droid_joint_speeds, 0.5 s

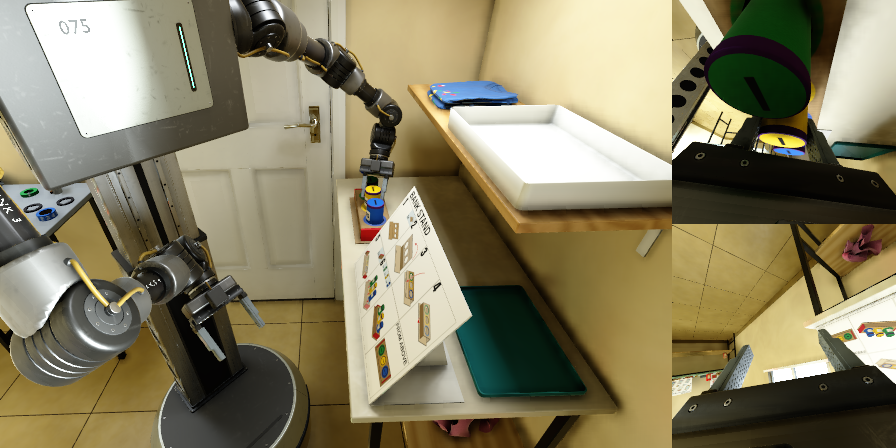R joints 45 -2 -136 105 -14 -109 147, 278 -16 95, 77 5 -64, -7 100 0, 91. L joints -45 62 13 60 -62 33 -22, 119 622 96, 26 -52 -81, 90 43 1, 55. Torso joints 929. Base. Camera 741 -204 700, -57 59 -57, 73 69 -1

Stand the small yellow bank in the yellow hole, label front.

[0.00, 0.00, 0.00, 0.00, 0.00, 0.00, -0.01, 0.17, 0.03, 0.01, -0.05, -0.03, 0.00, 0.01, -0.01, 0.52, 0.000, 0.000, 0.000, 0.000]
